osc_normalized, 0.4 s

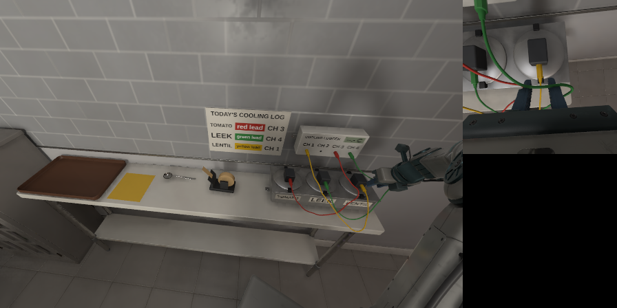R 648 -62 1010, 38 17 -91, 41 -91 0, 27. Camera -4 193 1538, 65 39 -66, 51 -86 0

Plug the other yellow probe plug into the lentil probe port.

[-0.182, -0.087, 0.448, 0.006, 0.002, 0.007, 0.52]
